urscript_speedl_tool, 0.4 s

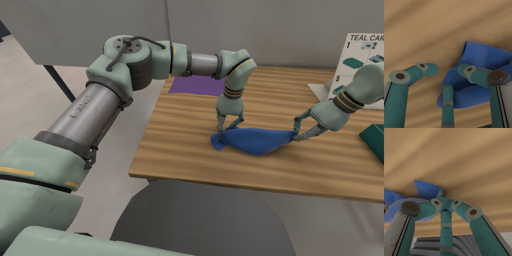R 366 419 326, -30 95 4, 35 15 -92, 0, tips 0 -8 144, 0 2 147, -10 2 145. L 127 445 402, 0 100 0, 100 0 -9, 35, tips 0 25 147, 22 -13 146, -22 -13 147. Base. Head 9 49. Camera 1278, 0 75 66, 100 0 0

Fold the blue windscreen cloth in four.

speedl(in_tool([0.000, 0.000, 0.000, 0.00, 0.00, 0.00]), a=5) # right
rq_move(226) # right
set_thumb([0.000, 0.000, 0.000]) # right
set_index([0.000, 0.000, 0.000]) # right
set_middle([0.000, 0.000, 0.000]) # right
speedl(in_tool([-0.009, 0.004, 0.024, 0.00, 0.00, 0.00]), a=5) # left
rq_move(192) # left
set_thumb([0.000, 0.000, 0.000]) # left
set_index([0.000, 0.000, 0.000]) # left
set_middle([0.000, 0.000, 0.000]) # left
set_base([0.000, 0.000, 0.000])
set_head([0.00, 0.00])
